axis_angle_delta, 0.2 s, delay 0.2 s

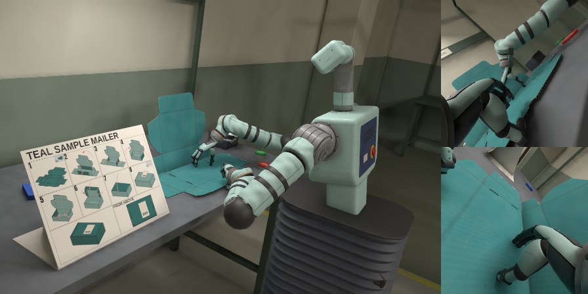R 590 3 794, 1 0 -100, 51 86 1, 59, tips 11 4 104, 17 76 106, 2 75 105. L 430 92 801, 47 -35 -81, -65 48 -59, 29, tips 12 -10 91, 13 -68 92, 5 -37 62. Base. Camera -279 1414 1441, 47 -82 -32, -84 -53 14

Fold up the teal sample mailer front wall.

right position: -0.1 -0.1 -1.2; rotation: 0.28 0.89 0.36 0.5; gripper: 5.9; thumb: 0.1 0.1 0.0; index: 0.0 -0.1 0.0; middle: 0.1 -0.1 0.1
left position: 0.9 0.1 2.0; rotation: -0.55 -0.82 -0.16 6.2; gripper: 2.6; thumb: -0.2 -0.3 -0.1; index: 0.0 0.0 0.0; middle: 0.0 0.0 0.0
base: 0.0 0.0 0.0
